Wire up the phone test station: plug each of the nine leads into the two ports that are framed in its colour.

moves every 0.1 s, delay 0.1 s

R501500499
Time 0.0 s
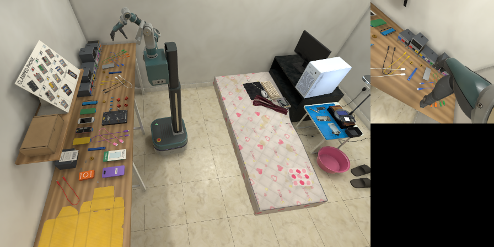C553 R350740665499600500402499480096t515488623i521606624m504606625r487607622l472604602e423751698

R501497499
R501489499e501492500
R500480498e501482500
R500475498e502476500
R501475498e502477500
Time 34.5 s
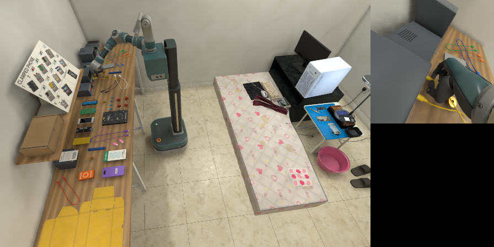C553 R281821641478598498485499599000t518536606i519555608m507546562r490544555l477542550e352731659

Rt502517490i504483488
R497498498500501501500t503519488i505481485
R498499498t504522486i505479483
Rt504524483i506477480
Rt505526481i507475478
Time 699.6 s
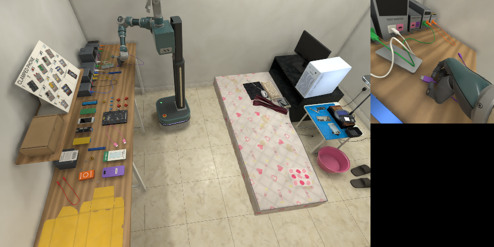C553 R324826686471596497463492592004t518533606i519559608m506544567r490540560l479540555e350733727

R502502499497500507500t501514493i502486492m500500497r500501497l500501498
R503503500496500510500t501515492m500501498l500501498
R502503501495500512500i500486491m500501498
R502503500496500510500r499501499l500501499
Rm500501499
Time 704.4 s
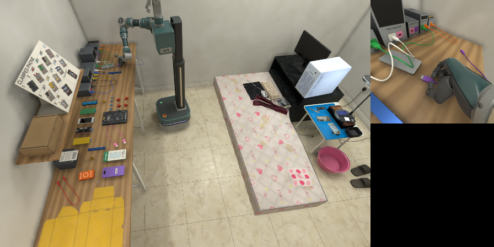C553 R324826686455589490464492593005t519533607i518559608m506545563r490543556l478542551e350735728

R497479496t501521487
R490472490500503501500
R482470483500505500500t502523485i504483488
R469473474500507500500t502523485i503484491e492485475
R459480469500509500500t502523484i501492502
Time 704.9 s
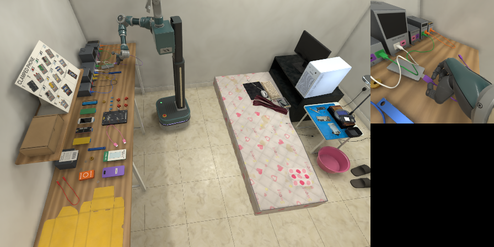C553 R316813680455589494471491595000t518540606i522543595m506545563r490543556l478542551e349729724

R451491469500510500500t502515489i499497506
R449502475500509500500t502516488
R461509484500506501500t502515491i499499506m500500501
R481506493500503501500t500506497i498507510m500499503r500499503l501499502
Rt504524483i502491500m500498506r500498505l501499504
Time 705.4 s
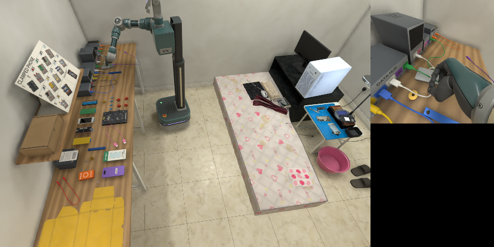C553 R295813669454589500483491598000t517539609i521542598m506545563r490543556l478542551e346731709

Ri502490498m500499502r500499502l500499502
Rt505525481m500501499r500500499l500501499
Rt505524481i501493499m500500497l500501498
Rm500501498r500501498l500501498
Rm500501498r500501498
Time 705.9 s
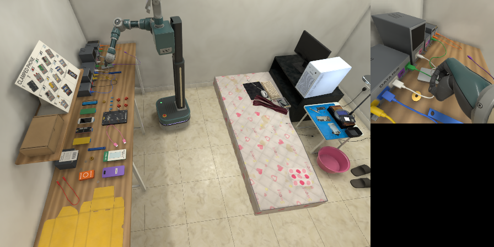C553 R295813670454589500484491598000t514545607i523537596m506544564r490542558l478541552e346731709

Rt507519484
Rl500500499
hold
Rt505498499i497515510m500499501r500500501l501500501
Rm500498505r500498504l501499504
Rt507513490i500500503m500499505r500498505
Rt509520484i501494499m500500502r500499501l500499501
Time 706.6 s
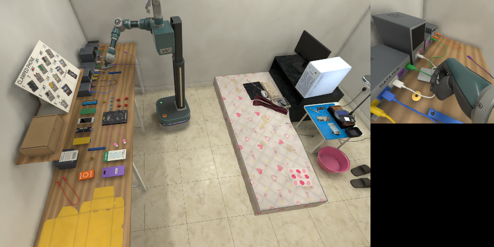C553 R295813670454589500483491598000t513545607i522539598m506544567r490541560l479541554e346731709

Rm500501498r500501498l500500498
Rm500500497r500501497
Rm500500497
Rm500501498r499501498l500501499
R501499499l500501499
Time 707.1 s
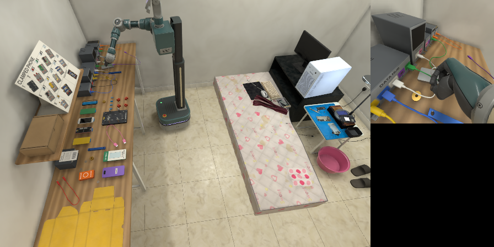C553 R295813670454589500483491598000t513546607i522537598m506545563r490543556l478541552e346731709

hold
Rt505497499i497514510m500499503r500499502l501499502
Rm500498506r500498505l501498504
Rt506510492i499503504
Rt508518486i500496500m500500501r500500501l500500501
Rt509520484i501494499m500500497r500501498l500501498
